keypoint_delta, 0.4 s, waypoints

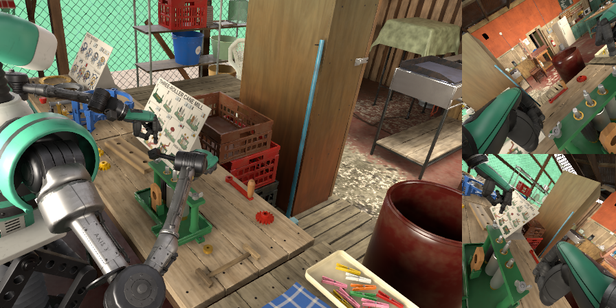R -54 613 931, -1 94 34, 22 -33 92, 0, tips 21 44 80, 17 47 124, 6 43 75, -10 40 66, -22 38 60. L -213 611 1133, 35 94 5, -87 34 -37, 0, tips 21 -44 80, 17 -48 125, 6 -43 74, -10 -41 66, -22 -38 60. Base. Camera 840, 4 49 87, 100 -8 0

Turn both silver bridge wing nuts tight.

R509529514t500501501i500501500m500500500r500500500l500500501 L517530506t500500500i500500500m500500500r500500500l500500500 B500500500
